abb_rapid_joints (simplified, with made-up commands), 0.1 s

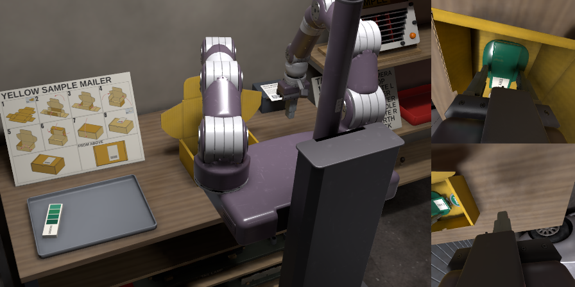R joints 9 26 46 77 1 30 -9, 457 -254 1011, 0 1 -100, -2 -100 -1, 0. L joints -22 64 19 71 1 26 112, 481 15 895, -1 0 -100, 100 1 -1, 64. Torso joints 871. Base. Camera -860 650 2050, 72 -35 -60, -41 -91 3
T_ROB_R: MoveAbsJ [9.4,26.2,46.3,77.3,0.6,30.0,-9.0], v10, fine, tool0;
T_ROB_R: g_MoveTo 0.0;
T_ROB_L: MoveAbsJ [-22.3,64.2,18.6,71.5,0.6,25.7,112.2], v10, fine, tool0;
T_ROB_L: g_MoveTo 63.7;
Set_torso [871.5];
Set_base [0.0,0.0,0.0];

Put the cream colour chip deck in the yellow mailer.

T_ROB_R: MoveAbsJ [9.4,26.1,46.3,77.3,0.6,29.9,-9.0], v10, fine, tool0;
T_ROB_L: MoveAbsJ [-21.8,55.6,18.9,77.4,0.5,28.3,110.8], v400, fine, tool0;
Set_base [0.0,0.1,0.0];
